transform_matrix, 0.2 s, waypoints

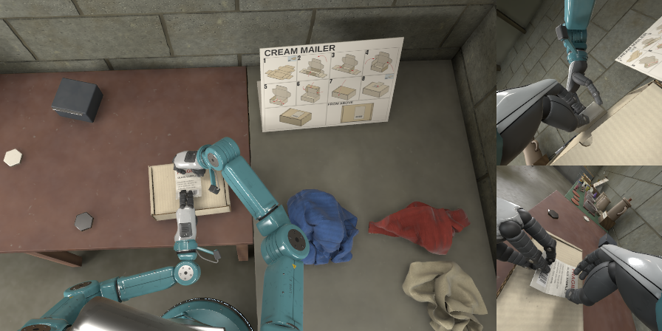R 566 18 116, 0 0 -100, 21 98 0, 32, tips 15 23 124, 21 70 126, 4 70 125. L 496 19 107, 85 15 -50, -49 -9 -87, 0, tips 16 -40 124, 21 -50 126, 4 -50 125. Base. Camera 169 -182 1384, 32 3 -95, 7 -100 0
right matrix: -0.977 0.211 0.000 0.566 0.211 0.977 -0.002 0.018 -0.001 -0.002 -1.000 0.116; gripper: 0.032; thumb: 0.015 0.023 0.124; index: 0.021 0.070 0.126; middle: 0.004 0.070 0.125
left matrix: 0.178 -0.494 0.851 0.496 -0.984 -0.088 0.155 0.019 -0.002 -0.865 -0.502 0.107; gripper: 0.000; thumb: 0.016 -0.040 0.124; index: 0.021 -0.050 0.126; middle: 0.004 -0.050 0.125
base: 0.000 0.000 0.000

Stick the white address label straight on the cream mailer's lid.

right matrix: -0.977 0.212 0.001 0.562 0.212 0.977 -0.001 0.034 -0.001 -0.001 -1.000 0.105
left thumb: 0.016 -0.054 0.119; index: 0.020 -0.039 0.121; middle: 0.005 -0.045 0.123
